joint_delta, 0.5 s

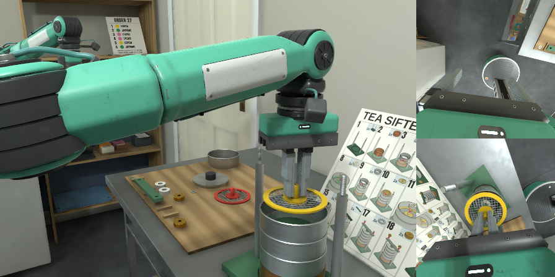R joints 118 76 -111 82 -85 97 116, 547 -624 192, 0 0 -100, -93 36 0, 10. L joints 113 69 -83 129 115 -106 64, 390 307 275, 0 0 -100, 0 -100 0, 110. Torso joints 548. Base. Camera 164 -1005 419, 49 83 -26, 86 -51 -2

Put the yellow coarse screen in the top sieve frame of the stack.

R492502499505499490502490 B500500500
